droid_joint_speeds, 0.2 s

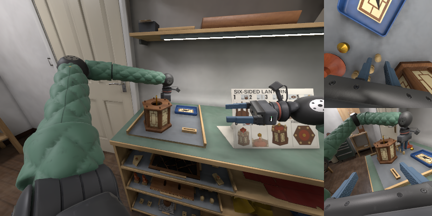R joints 85 35 -73 117 -45 39 -43, 583 148 217, -30 92 -26, 95 31 0, 110. L joints -26 114 22 106 109 -79 -20, 674 568 65, -1 0 -100, -69 -72 0, 33. Torso joints 458. Base. Camera 126 69 419, 64 64 -43, 71 -71 0

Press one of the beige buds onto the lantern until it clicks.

[0.00, 0.00, 0.00, 0.00, 0.00, 0.00, 0.00, 0.00, 0.00, 0.00, 0.00, 0.00, 0.00, 0.00, 0.00, 0.70, 0.000, 0.000, 0.000, 0.00]
